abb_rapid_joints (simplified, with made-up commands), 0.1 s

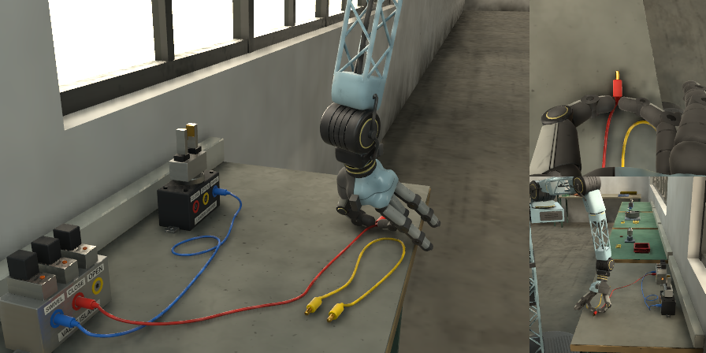R joints 66 77 10 103 70 -38 75, 268 -565 9, -31 -39 -87, -85 52 7, 4, tips 0 -17 157, 30 111 167, 0 11 160, -30 111 167. Torso joints 852. Camera 499 535 514, 1 -94 -34, -100 -1 0
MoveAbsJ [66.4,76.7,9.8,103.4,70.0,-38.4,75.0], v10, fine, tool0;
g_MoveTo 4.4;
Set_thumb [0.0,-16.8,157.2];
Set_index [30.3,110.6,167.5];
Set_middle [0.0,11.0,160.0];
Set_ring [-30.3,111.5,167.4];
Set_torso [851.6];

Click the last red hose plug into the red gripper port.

MoveAbsJ [66.3,74.6,10.0,105.3,70.9,-38.5,74.6], v100, fine, tool0;
g_MoveTo 0.0;
Set_thumb [0.0,-12.0,155.0];
Set_index [30.3,102.9,172.3];
Set_middle [0.0,3.5,156.5];
Set_ring [-30.3,103.4,172.4];
